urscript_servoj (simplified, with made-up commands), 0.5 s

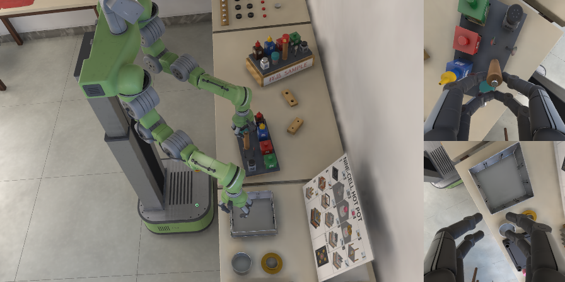R joints 45 2 85 29 114 155 91, 410 -529 228, 0 0 -100, 92 -39 0, 40, tips 19 -28 146, 18 28 147, -18 28 146, -18 -28 146. L joints -38 3 87 7 40 -119 105, 461 -103 136, 0 1 -100, -89 -45 0, 19, tips 18 17 146, 18 -17 146, -18 -5 141, -18 5 142. Torso joints 738. Base. Camera 464 -1173 1612, -8 57 -82, 99 -1 -11
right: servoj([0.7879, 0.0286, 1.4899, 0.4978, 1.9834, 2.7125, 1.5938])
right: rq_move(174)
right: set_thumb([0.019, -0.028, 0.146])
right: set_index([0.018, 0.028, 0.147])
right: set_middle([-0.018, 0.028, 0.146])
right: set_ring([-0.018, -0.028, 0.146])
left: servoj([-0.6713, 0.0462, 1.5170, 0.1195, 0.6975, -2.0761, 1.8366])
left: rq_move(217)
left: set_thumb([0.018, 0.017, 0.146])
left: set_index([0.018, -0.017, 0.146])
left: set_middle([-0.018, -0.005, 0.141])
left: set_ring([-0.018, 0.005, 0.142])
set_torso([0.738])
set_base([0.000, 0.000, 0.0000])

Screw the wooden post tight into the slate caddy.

right: servoj([0.7877, 0.0291, 1.4881, 0.4985, 1.9843, 2.7114, 1.5948])
right: set_thumb([0.018, -0.028, 0.146])
right: set_middle([-0.018, 0.028, 0.147])
left: servoj([-0.6495, 0.1274, 1.3294, 0.2808, 0.7461, -2.1555, 0.7013])
left: rq_move(248)
left: set_thumb([0.018, -0.013, 0.130])
left: set_index([0.018, 0.023, 0.122])
left: set_middle([-0.018, 0.022, 0.124])
left: set_ring([-0.018, -0.022, 0.124])
